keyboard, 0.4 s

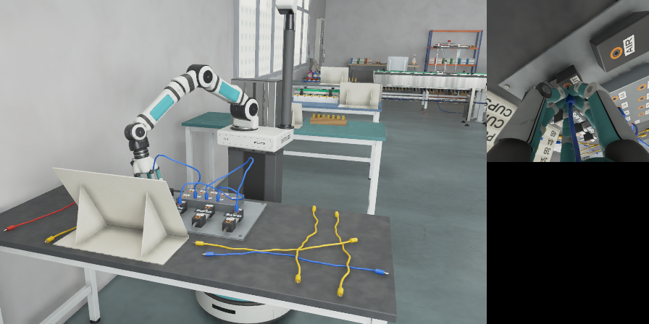R -367 598 1557, 21 97 -7, 95 -22 -21, 8, tips 0 -12 145, 15 -5 146, 8 11 145, -5 8 146, -8 -3 146. Base. Camera 1499, 0 29 96, 100 -1 0

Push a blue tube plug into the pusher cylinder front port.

> f4 w2 z11
